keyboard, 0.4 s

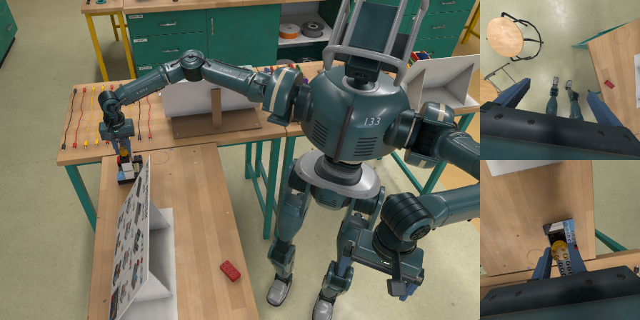R -416 896 987, 0 100 1, -97 0 -23, 30. L 270 673 358, 0 100 0, -90 0 43, 110. Base. Camera 1044, 1 69 72, 100 -1 0

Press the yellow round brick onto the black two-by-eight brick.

R> r2 z10
